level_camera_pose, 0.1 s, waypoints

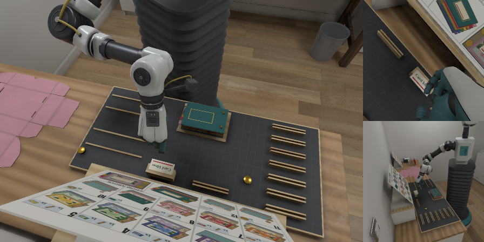R -71 609 325, 2 98 19, -2 19 -98, 13, tips 17 27 106, 17 67 108, 6 44 75, -10 40 66, -21 39 59. Base. Camera 725, -2 85 53, 100 3 0
R482652331502598519498519402013t500500500i500500500m500500500r500500500l500500500 B500500500

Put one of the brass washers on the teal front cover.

R471665313499600503520503402013i500499500 B500500501
